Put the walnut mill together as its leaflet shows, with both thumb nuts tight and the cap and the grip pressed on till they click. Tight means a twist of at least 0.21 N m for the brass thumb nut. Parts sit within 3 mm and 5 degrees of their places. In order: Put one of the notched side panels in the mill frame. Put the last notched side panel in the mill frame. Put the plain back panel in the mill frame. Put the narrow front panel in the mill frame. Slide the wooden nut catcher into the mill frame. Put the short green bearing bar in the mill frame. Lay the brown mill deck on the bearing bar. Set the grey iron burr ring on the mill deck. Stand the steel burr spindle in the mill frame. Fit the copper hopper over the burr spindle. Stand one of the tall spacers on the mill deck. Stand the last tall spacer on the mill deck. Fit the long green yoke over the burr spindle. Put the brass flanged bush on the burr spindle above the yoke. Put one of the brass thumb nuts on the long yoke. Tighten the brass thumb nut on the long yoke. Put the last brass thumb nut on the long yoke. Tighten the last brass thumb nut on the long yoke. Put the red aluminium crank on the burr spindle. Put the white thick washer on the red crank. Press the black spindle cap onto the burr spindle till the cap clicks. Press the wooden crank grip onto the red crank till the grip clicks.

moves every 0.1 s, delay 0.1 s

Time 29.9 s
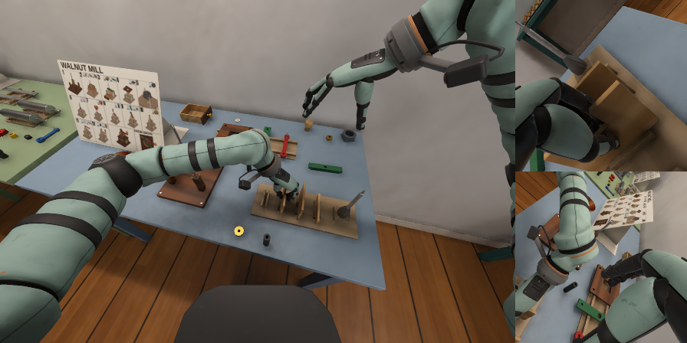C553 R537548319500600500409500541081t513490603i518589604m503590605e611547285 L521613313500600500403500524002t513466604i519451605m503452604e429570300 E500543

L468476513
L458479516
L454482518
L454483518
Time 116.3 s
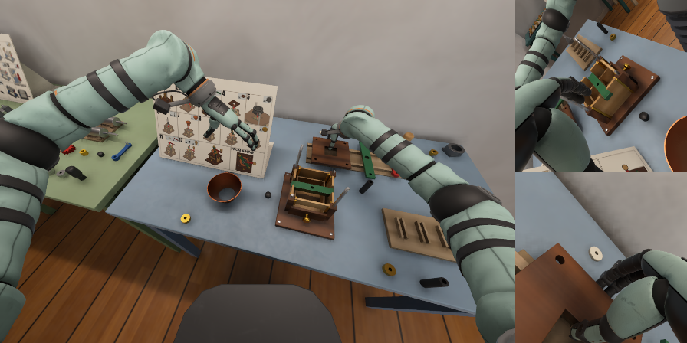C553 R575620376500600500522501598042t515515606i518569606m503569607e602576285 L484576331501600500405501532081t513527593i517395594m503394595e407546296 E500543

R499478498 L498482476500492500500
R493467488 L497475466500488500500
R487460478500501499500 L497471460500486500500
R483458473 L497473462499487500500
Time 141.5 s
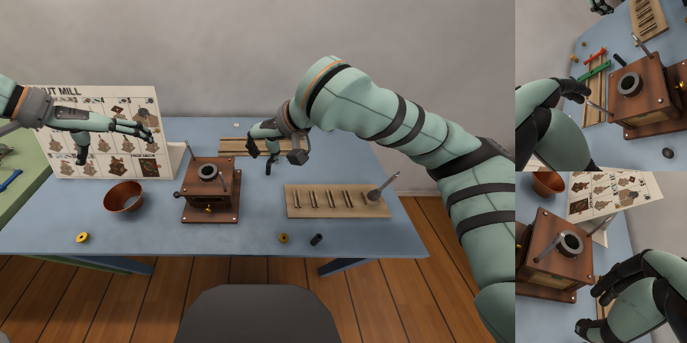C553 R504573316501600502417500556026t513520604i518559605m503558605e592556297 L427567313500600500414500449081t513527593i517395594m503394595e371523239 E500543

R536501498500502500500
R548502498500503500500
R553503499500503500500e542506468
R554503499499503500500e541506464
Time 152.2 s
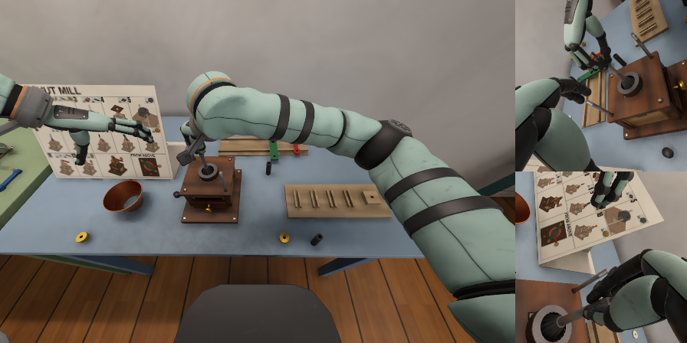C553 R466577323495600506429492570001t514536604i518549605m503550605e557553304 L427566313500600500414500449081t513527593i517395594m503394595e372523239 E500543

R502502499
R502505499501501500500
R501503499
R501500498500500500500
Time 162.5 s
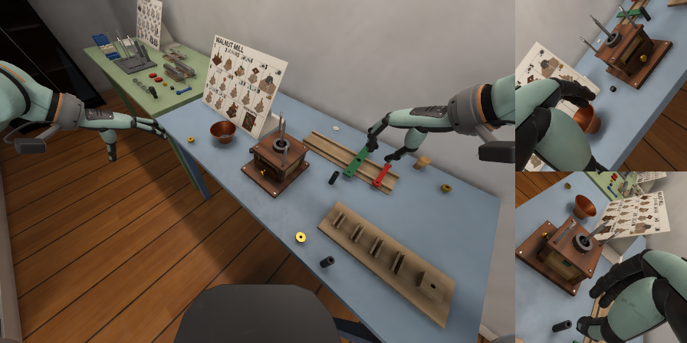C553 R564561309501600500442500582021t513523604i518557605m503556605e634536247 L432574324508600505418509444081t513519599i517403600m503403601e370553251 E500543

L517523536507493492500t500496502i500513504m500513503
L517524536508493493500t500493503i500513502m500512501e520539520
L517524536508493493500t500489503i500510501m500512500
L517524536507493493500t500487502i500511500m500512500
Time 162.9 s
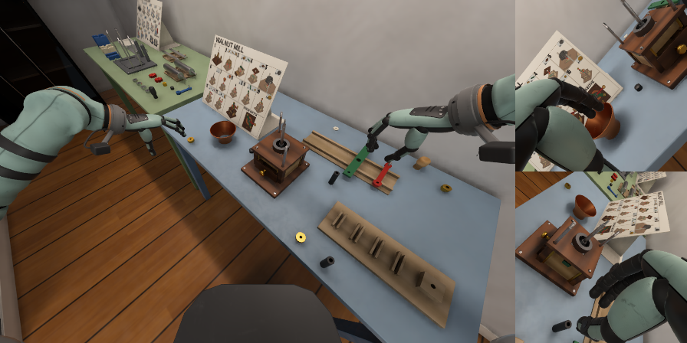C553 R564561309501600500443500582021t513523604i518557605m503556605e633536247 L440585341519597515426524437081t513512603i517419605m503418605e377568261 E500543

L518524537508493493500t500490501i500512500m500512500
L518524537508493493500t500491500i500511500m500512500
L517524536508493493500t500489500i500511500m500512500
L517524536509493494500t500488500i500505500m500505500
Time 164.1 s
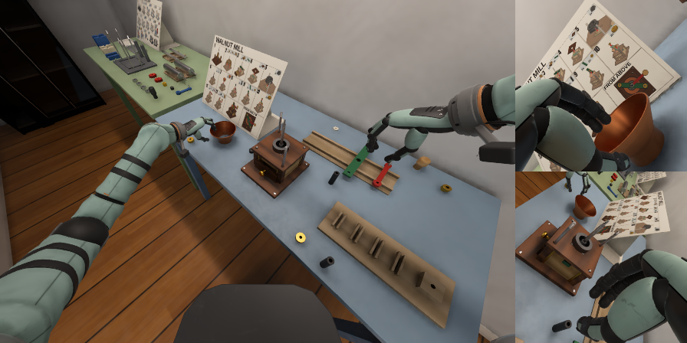C553 R563561309501600500442500582021t513523604i518557605m503556605e633536246 L456608377532585542448553433033t513485605i518440605m504439605e406594276 E500543

L500500500i500497500m500499500
L502507503i500495501
L505514507
L506517508500500499500m500499500
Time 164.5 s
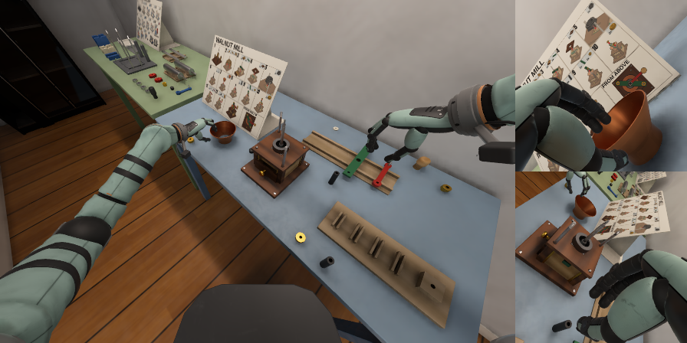C553 R563561309501600500442500582021t513523604i518557605m503556605e633536247 L457610378532585542448553433031t513483605i518439605m503439605e407594276 E500543

L505516507
L503509503
L501501500
hold
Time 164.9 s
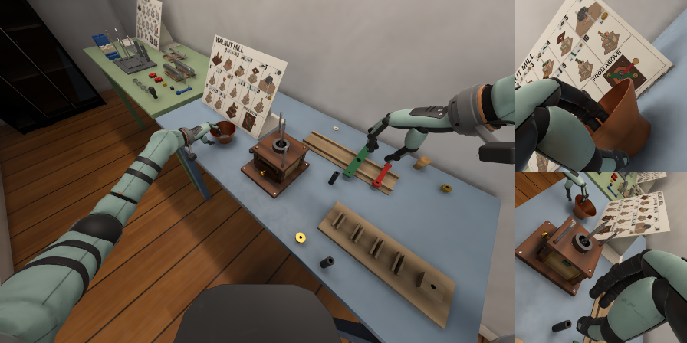C553 R563561309501600500442500582021t513523604i518557605m503556605e633536246 L459616380533585542448553433032t513483605i518439605m503439605e411595278 E500543

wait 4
L499498499
hold
hold
hold
Lt500494500i500505500m500504500
hold
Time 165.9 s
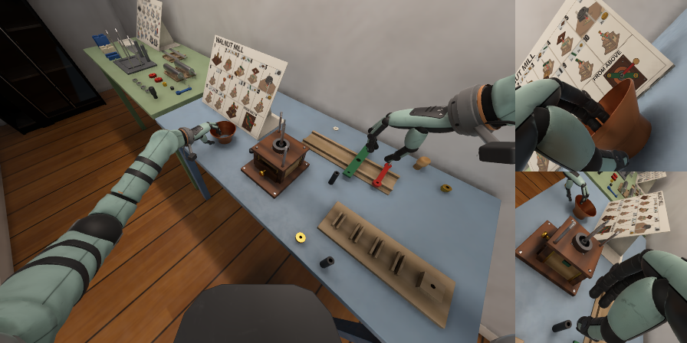C553 R563561309501600500442500582021t513523604i518557605m503556605e633536246 L459616381533585542448553433032t513483605i518439605m503438605e412595278 E500543

Li500505500m500504500
Lt500495500i500505500m500504500
Lt500496500i500505500m500504500
Lt500496500i500505500m500504500
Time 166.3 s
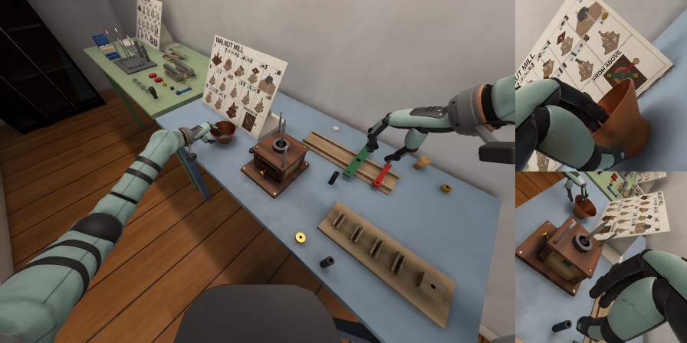C553 R563561309501600500442500582021t513523604i518557605m503556605e633536246 L459616381533585542448553433021t513477605i518444605m504443605e412595278 E500543

Lt500495500i500505500m500505500
Lt500495500i500505500m500504500
Lt500495500i500505500m500505500
Lt500495500i500506500m500505500
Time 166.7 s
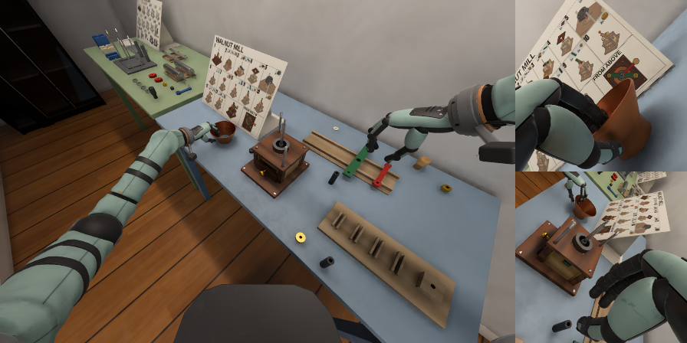C553 R563561309501600500442500582021t513523604i518557605m503556605e633536246 L459616381533585542448553433010t513472605i518450605m504448605e412595278 E500543

Lt500495500i500506500m500505500
Lt500495500i500506500m500505500
L500492498t500499500m500505500
L500482498t500498499i500503499m500501500
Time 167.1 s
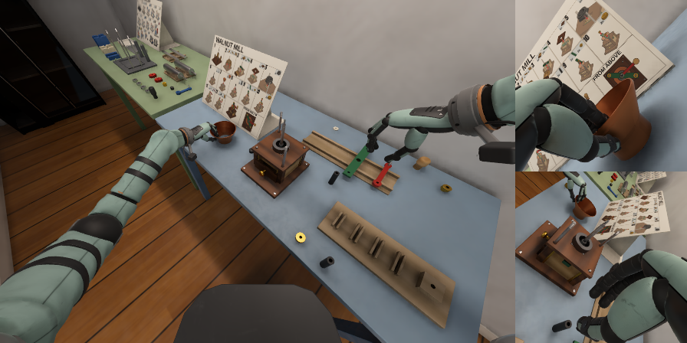C553 R563561309501600500442500582021t513523604i518557605m503556605e633536246 L459616381533585542448553433001t513468605i518455606m504454605e412595278 E500543

L506472495501503500500t501488495i499507497m500502498
L517464487503507498500t502478491i499510495m500503497
L526460481504510496500t504472487i499513493m500506496
L530459479504511496500i499510495
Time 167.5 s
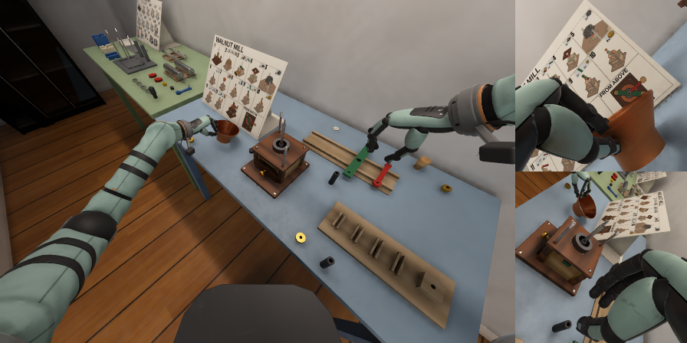C553 R563561309501600500442500582021t513523604i518557605m503556605e633536246 L463606378536584542446555436000t511469605i517460605m503454605e409593278 E500543

L531459479504512496500i499511495m501508496e504496506
L532460479504513495500t505475489i501514494
L532460478503513495500t505477490
L532460478503513495500
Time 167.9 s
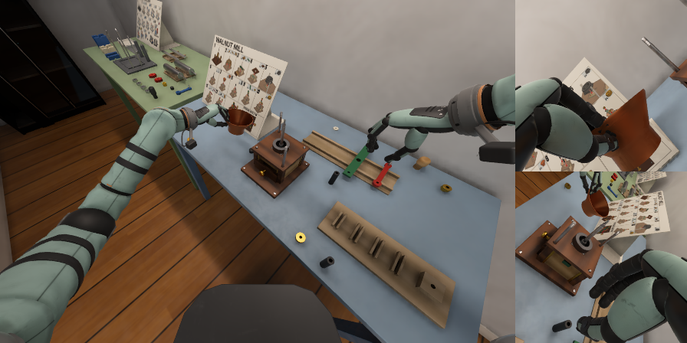C553 R563561309501600500442500582021t513523604i518557605m503556605e633536246 L477589369547579539439561450000t512466604i517457606m504455605e409591280 E500543

L532460479503512495500
L532459479503512495500
L531460478503513494500
L532461478503513494500
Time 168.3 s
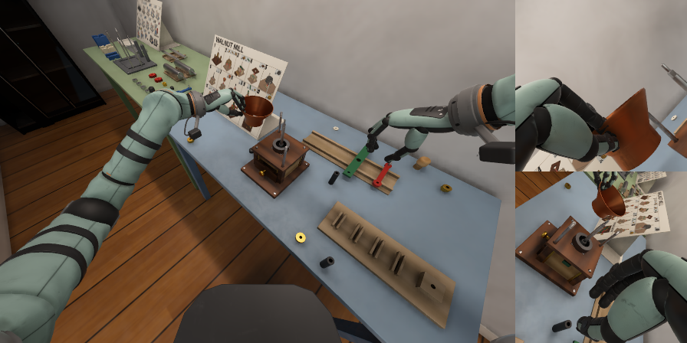C553 R563561309501600500442500582021t513523604i518557605m503556605e633536246 L491572360559574532435567464000t512467605i516458605m504455604e412586286 E500543

L532464479503512494500
L531470479502513494500
L524485483501510495500
L512505490501505497500
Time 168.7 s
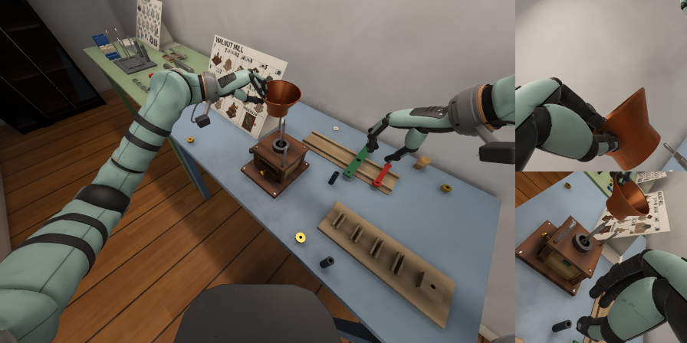C553 R563561309501600500442500582021t513523604i518557605m503556605e633536246 L506557351570568522435574479000t512467605i516458605m504455604e419582291 E500543

L503513496
L499507499
L498500499
hold
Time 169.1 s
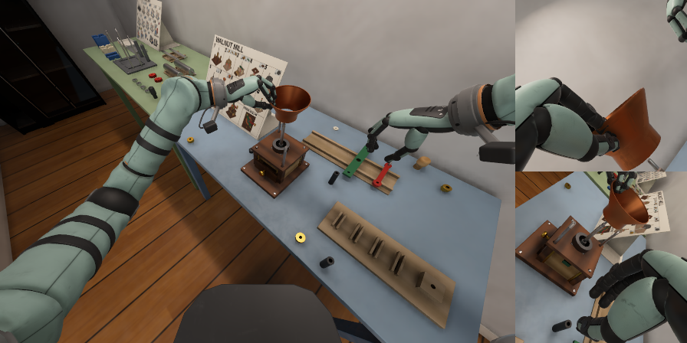C553 R563561309501600500442500582021t513523604i518557605m503556605e633536246 L510560349573566520436575483000t512467605i516458605m504455604e422585290 E500543

hold
L498505501495501499500
L497513502491502499500
L497522501t505476488
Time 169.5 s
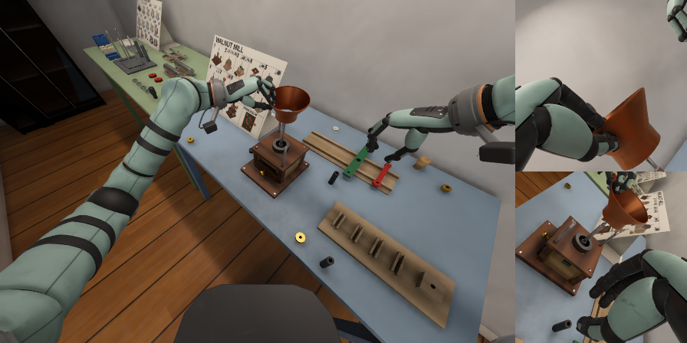C553 R563561309500600500442500582021t513523604i518557605m503556605e633536246 L509561349573566517436575481000t512467605i516458605m504455604e422585290 E500543

L498529499498500500500
L499531498
L499531498
L499529499
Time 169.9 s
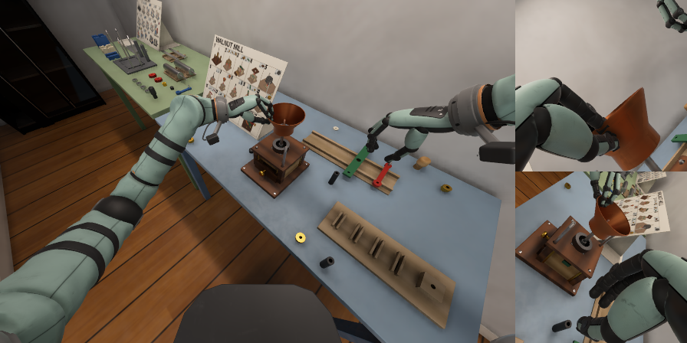C553 R563561309500600500442500582021t513523604i518557605m503556605e633536246 L509574349573567513436574477000t512466604i516458605m504455604e423591287 E500543

L499525499
L499514498
hold
L499498499
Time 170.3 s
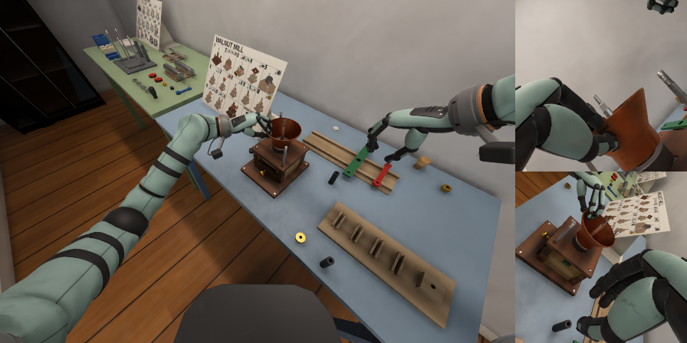C553 R563561309500600500442500582021t513523604i518557605m503556605e633536246 L509585349573567513436574477000t512466604i516458605m504455604e425596283 E500543

hold
L499498499
L499500499501500500500
L499503498502500500500
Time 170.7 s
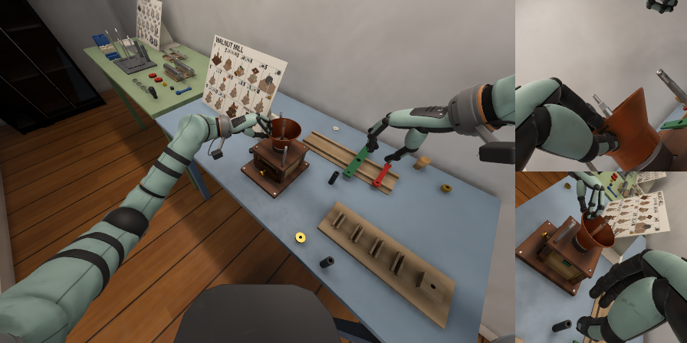C553 R563561309500600500442500582021t513523604i518557605m503556605e633536246 L509585349573567513436574477000t512466604i516458605m504455604e425596283 E500543

L499503498
L499503499
hold
hold
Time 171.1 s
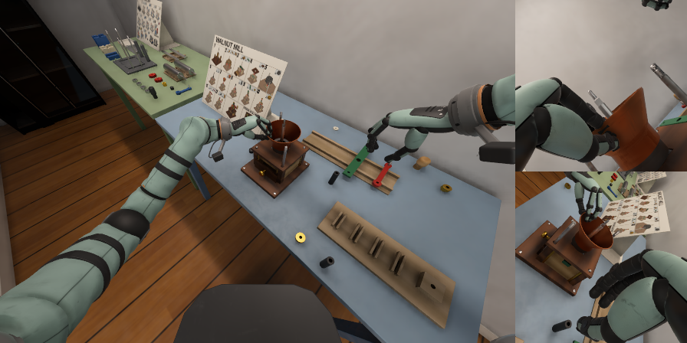C553 R563561309500600500442500582021t513523604i518557605m503556605e633536246 L509587349573567514436574478000t512466604i516458605m504455604e425597282 E500543

hold
L499502498
L499505498501499500500
L499506498
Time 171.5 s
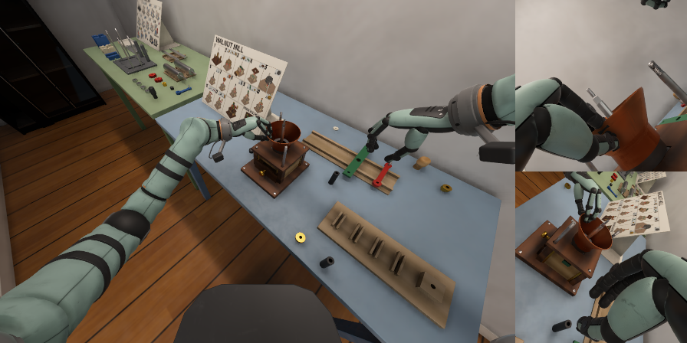C553 R563561309500600500442500582021t513523604i518557605m503556605e633536246 L509588349573567514436574478000t512466604i516458605m504455604e425598282 E500543

L499505498
hold
hold
hold
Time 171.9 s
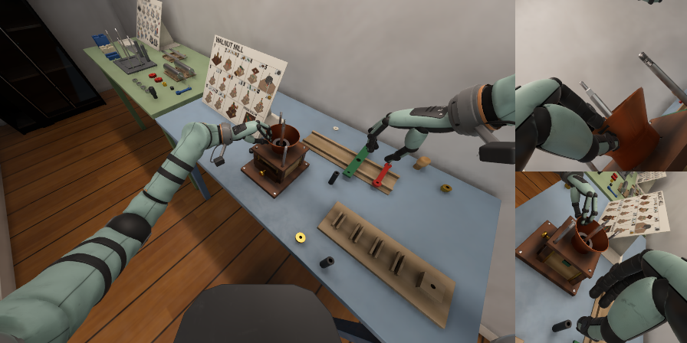C553 R563561309500600500442500582021t513523604i518557605m503556605e633536246 L509591349572567515436574478000t512466604i516458605m504455604e426599280 E500543

L499499499500500500500t502487496i501508497m500503499
Lt500501500i500501500m500501500
Li500499500m500499500
Lt500501500i499499500m500498500
Lt500501500i499498500m500498500
Lt500502500i499498500m500497500
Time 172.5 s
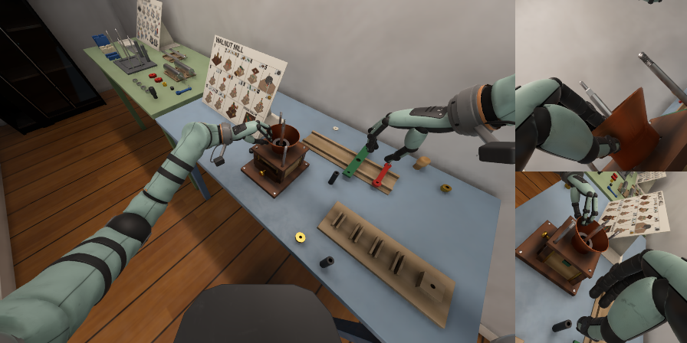C553 R563561309500600500442500582021t513523604i518557605m503556605e633536247 L509591349572567515436574478001t512468605i516456606m504453605e426599281 E500543

Lt500509499i500488499m500491500
Lt501511499i501485499m500488500
Lt501510500i502488500m499491500
hold
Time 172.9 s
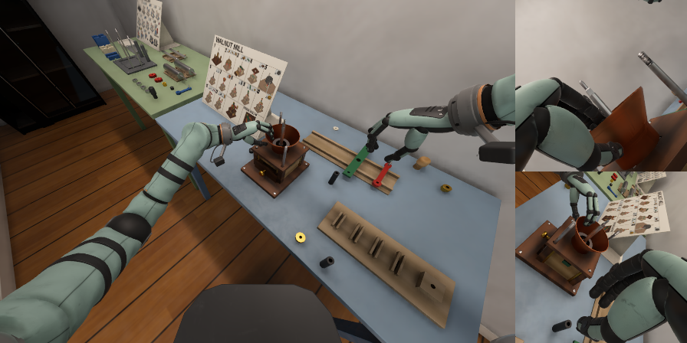C553 R563561309500600500442500582021t513523604i518557605m503556605e633536246 L509591349572567515436574478019t512476604i516445605m504444605e426599281 E500543

hold
hold
L497496498
L492492497
L489489497
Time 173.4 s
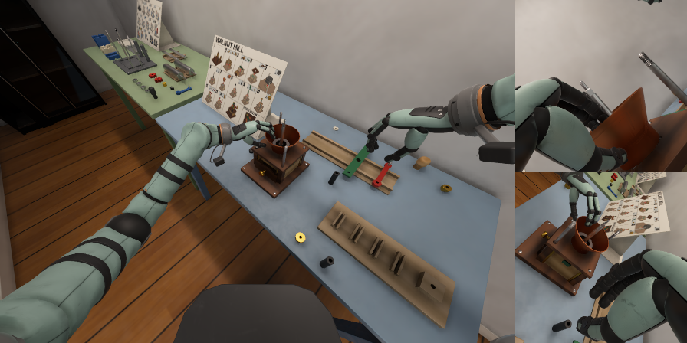C553 R563561309500600500442500582021t513523604i518557605m503556605e633536246 L509590349572567515436574478027t513481605i517441606m503441605e425599280 E500543

L488488497
L491490497
hold
hold
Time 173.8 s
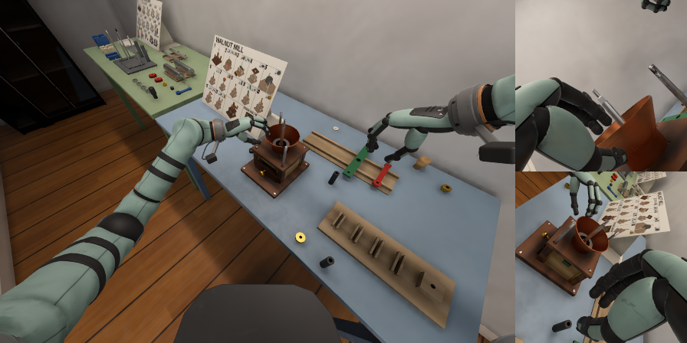C553 R563561309500600500442500582021t513523604i518557605m503556605e633536246 L505587348572567515436574478027t513481605i517441606m503441605e422598280 E500543

hold
R500512506500502500500t500493500i500506500m500506500 L499490499
R501526513500504500500 L496482500500500501500
R501536519500505500500 L485481503498501508500
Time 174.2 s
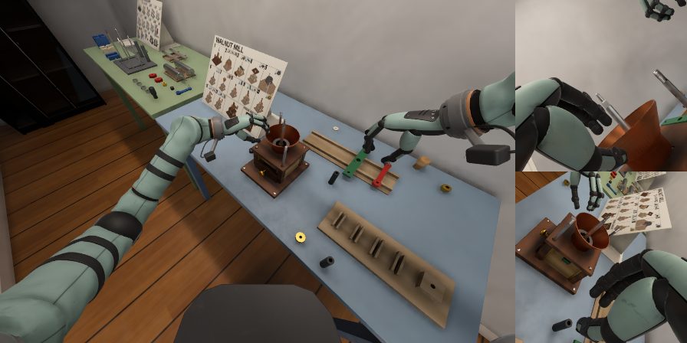C553 R564566311500600500444500583026t513520604i518559605m503559605e633538248 L504584348572568515436574478027t513481605i517441606m503441605e421597281 E500543

R501542522501506500500 L472483505497502516500
R501544523501507500500 L463488507496503521500
R501545523501507500500e492542514 L458491508496504523500
R501545524501507500500 L456492508496504524500
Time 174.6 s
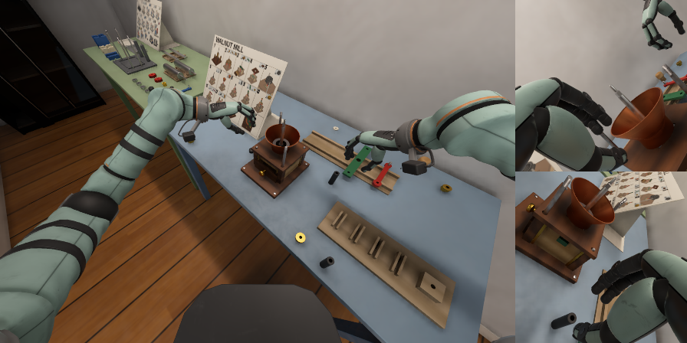C553 R565585321500600500452500588034t513516604i518562605m503562605e632551253 L491579351553584509419554478027t513480605i517441606m503441605e412584287 E500543

R502544523501507500500 L457493508496503525500
R502538520501506500500 L457493508497503525500
R501530515501505500500 L459494508497503524500
R500517508 L465495507498503520500
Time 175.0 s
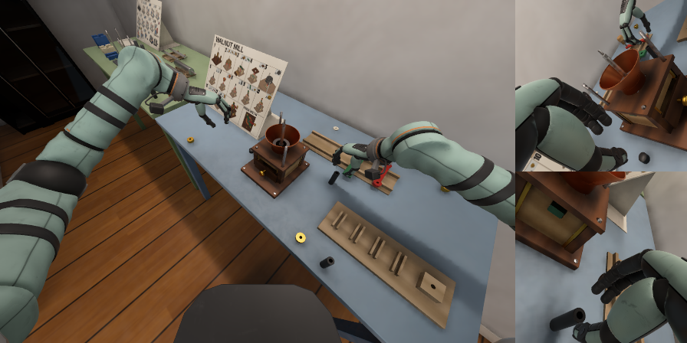C553 R566603331500600499461500592034t513516604i518563605m503562605e628567257 L471577355519598502404519480027t513480605i517441606m503441605e405565292 E500543

L473495505499502516500
L485497502499501510500
L495498499
hold
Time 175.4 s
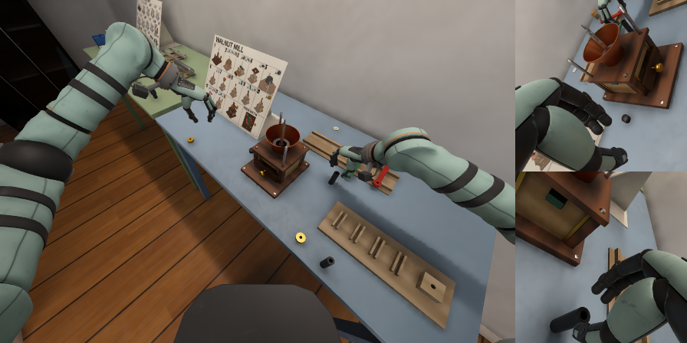C553 R566606332500600500462500592034t513516604i518563605m503562605e626570258 L461576357500600499402500483027t513480605i517441606m503441605e405555294 E500543

hold
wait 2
R500498500 L501499498
R499498501
R499498500
